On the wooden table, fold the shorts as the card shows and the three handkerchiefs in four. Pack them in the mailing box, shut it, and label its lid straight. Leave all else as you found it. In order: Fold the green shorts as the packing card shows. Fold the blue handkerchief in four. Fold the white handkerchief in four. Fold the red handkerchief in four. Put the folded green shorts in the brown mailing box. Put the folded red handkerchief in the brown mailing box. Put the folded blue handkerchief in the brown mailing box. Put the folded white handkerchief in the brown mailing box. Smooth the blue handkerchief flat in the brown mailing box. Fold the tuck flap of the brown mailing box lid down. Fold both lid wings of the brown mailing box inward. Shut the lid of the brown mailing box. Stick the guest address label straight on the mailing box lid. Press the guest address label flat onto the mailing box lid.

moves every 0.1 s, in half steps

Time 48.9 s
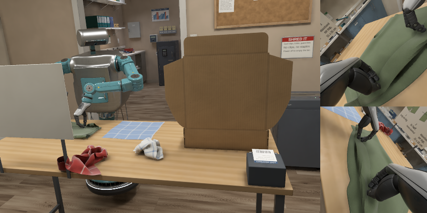C515 R320625663497599513523513404005t515537624i521557626m504557625e254570720 L369625635508599511558486580005t515463624i522443626m504444625e452570664

R511502518i501499499 L511500518i499501499
R512502522 L513500520
R512502522m499500500 L511502520
R511502520m499501501 L511502520
R511500520t501499500 L511502520i500499500
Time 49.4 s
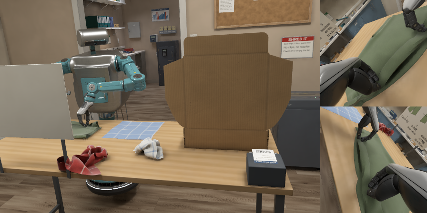C515 R323625668497599513523513404004t515537624i522556625m504557625e254571721 L373625640508599511558486580005t515463624i521444625m504444625e456570665

R511500520i500501500 L511500520
R511502520 L511500520m500499500
R511502520 L513502520e513494504
R511502520i499500501 L511502520i500500501
R511502518 L511500520
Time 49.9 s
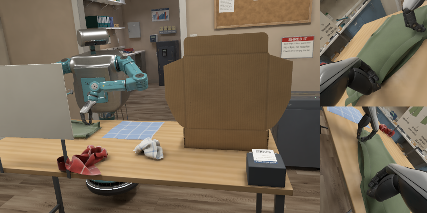C515 R326625674497599513523513404005t515537624i521557626m504557626e255572722 L375625646508599511558486580006t515464624i521443625m504442625e459570667

R511502516 L511500518i500500501
R509502515 L511500518m500501500
R509502515 L509502519
R509502515t500499501 L511502518
R509502515m500499500 L511500518i500500499
